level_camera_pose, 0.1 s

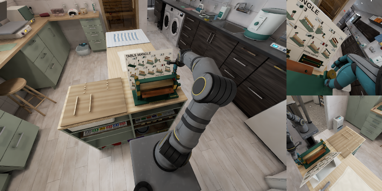R 236 473 605, -1 100 1, 23 -1 97, 35, tips 12 15 104, 18 64 106, 3 63 106. Base. Head -13 52. Camera 685, 0 79 62, 100 0 0
R559618401499600501523499597035t500500500i500500500m500500500 B500500500 E500500

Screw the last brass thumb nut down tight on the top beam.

R559614400499600500524500597034i499499500m500501500
